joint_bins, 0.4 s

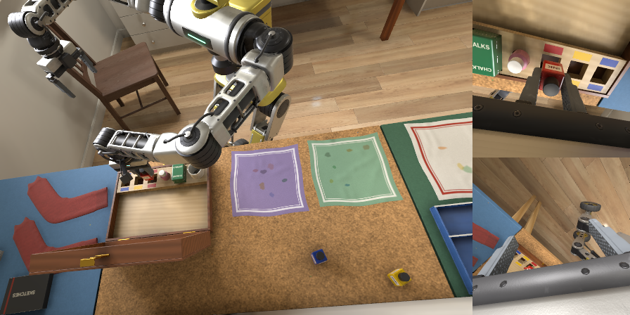R joints 130 68 -119 106 -74 94 -73, 400 -340 270, 0 0 -100, -95 -31 0, 110. L joints 84 7 -98 73 87 -80 113, 478 -16 83, 0 -1 -100, 72 -69 1, 31. Torso joints 403. Base. Camera 451 545 793, -26 -42 -87, -66 73 -16

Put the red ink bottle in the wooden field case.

128 128 128 128 128 128 128 255 126 130 127 129 126 130 127 51 128 128 128 128
